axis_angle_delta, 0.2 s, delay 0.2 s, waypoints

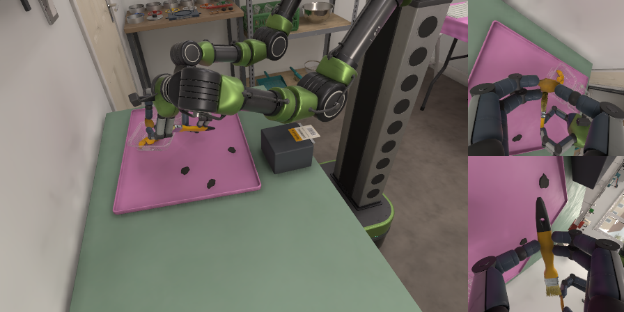R 617 175 918, -16 85 -50, -60 32 74, 15, tips 0 -16 129, 12 16 130, -12 16 130. L 741 252 1014, 49 -37 -79, 15 -85 50, 19, tips 0 21 129, 12 -18 130, -12 -12 131. Base. Camera 663 900 1411, -14 -75 -64, -97 25 -7

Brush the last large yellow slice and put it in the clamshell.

right position: 3.2 1.3 1.4; rotation: 0.14 -0.91 0.39 2.3; gripper: 0.0; thumb: 0.0 1.2 -0.7; index: 0.0 -1.2 -0.7; middle: 0.0 -0.9 -0.4
left position: 0.0 0.0 -0.1; rotation: 0.32 0.93 -0.17 0.1; gripper: 0.5; thumb: 0.0 -0.3 -0.1; index: 0.0 0.1 0.0; middle: 0.0 0.4 -0.3
base: 0.0 0.0 0.0
